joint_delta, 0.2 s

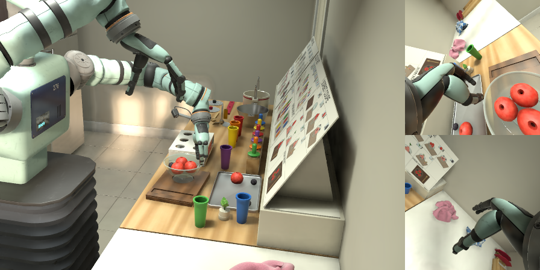R joints 112 85 -67 99 -120 107 -173, 481 -289 463, 0 0 -100, 100 0 0, 81, tips 13 -10 103, 18 89 104, 3 90 105. L joints 55 67 -51 104 110 -64 -4, 482 197 112, -2 0 -100, -44 90 1, 14, tips 13 -21 104, 13 -58 106, 6 -37 61. Torso joints 284. Base. Camera 717 -1072 697, -17 92 -36, 98 19 3

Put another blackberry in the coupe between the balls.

R500501500501501500500500 L547439463446357530688500t501500500i500500500m500500501 B500500500
